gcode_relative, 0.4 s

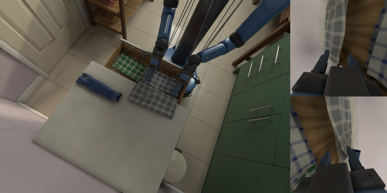R 511 -137 785, 92 8 -37, 37 4 93, 49. L 510 42 781, 92 -8 -38, -37 3 -93, 55. Base. Camera 845 -52 1521, -30 -6 -95, -45 89 8

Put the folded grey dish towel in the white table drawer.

T1 G91 G1 X8.9 Y1.1 Z2.9 A0.6 B0.0 C0.5 S44.1
T2 G91 G1 X10.1 Y0.4 Z-2.5 A0.0 B0.0 C0.5 S57.8
